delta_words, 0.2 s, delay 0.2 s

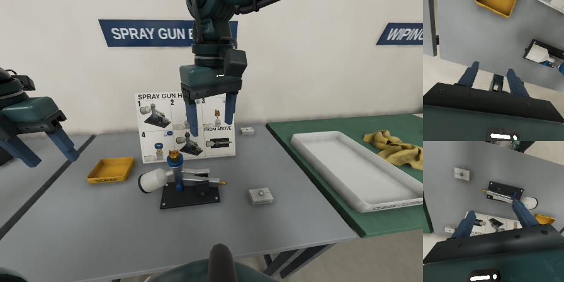R 2 161 282, 0 100 -1, -84 0 -55, 83. L -338 207 220, 1 100 1, 98 -1 22, 62. Base. Camera 456, 0 60 80, 100 0 0

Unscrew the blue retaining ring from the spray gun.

R left 50 down 18 away 3 cw 49 close 7 L left 5 down 4 near 8 ccw 1 tipleft 1 close 3 B500500500
